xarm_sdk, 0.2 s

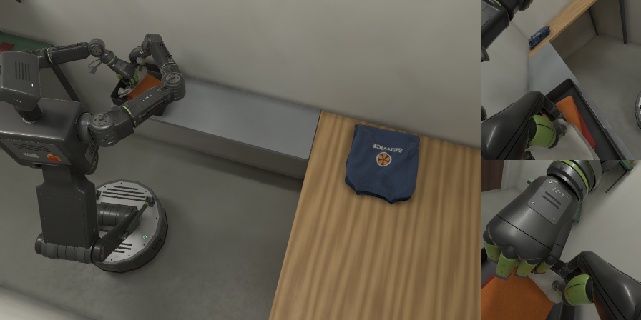R 562 -149 115, 0 0 -100, 25 97 0, 0, tips 21 47 122, 22 60 128, 4 47 122, -13 47 122, -28 49 109. L 455 -124 113, 0 0 -100, 15 99 0, 0, tips 12 -43 122, 18 -57 126, 4 -56 125, -13 -51 122, -28 -51 109. Base. Camera -606 -785 1464, 48 6 -88, 13 -99 0
right.set_servo_cartesian([562.2, -148.7, 115.0, 179.7, 0.0, 165.7])
right.set_gripper_position(0)
right.move_thumb(21.4, 47.2, 121.6)
right.move_index(21.7, 60.4, 127.5)
right.move_middle(4.0, 46.6, 122.4)
right.move_ring(-12.6, 47.0, 121.6)
right.move_little(-27.9, 48.9, 109.3)
left.set_servo_cartesian([455.0, -123.8, 112.9, 179.7, 0.2, 171.2])
left.set_gripper_position(0)
left.move_thumb(12.1, -43.1, 122.5)
left.move_index(17.6, -57.3, 125.9)
left.move_middle(3.5, -55.6, 125.4)
left.move_ring(-12.6, -50.5, 122.0)
left.move_little(-28.5, -51.4, 109.4)
base.move(0.0, 0.0, 0.0)

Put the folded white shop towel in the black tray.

right.set_servo_cartesian([561.8, -153.6, 111.9, 180.0, -0.1, 165.5])
right.move_thumb(20.2, 71.8, 107.0)
right.move_index(19.6, 34.0, 116.0)
right.move_middle(4.7, 44.4, 120.8)
right.move_ring(-12.6, 46.9, 121.6)
right.move_little(-27.8, 48.8, 109.3)
left.set_servo_cartesian([454.7, -128.7, 110.0, 179.8, 0.2, 171.2])
left.move_thumb(19.1, -72.1, 107.4)
left.move_index(19.8, -35.6, 116.8)
left.move_middle(4.2, -45.7, 120.6)
left.move_ring(-13.0, -49.5, 121.9)
left.move_little(-27.9, -51.5, 109.0)
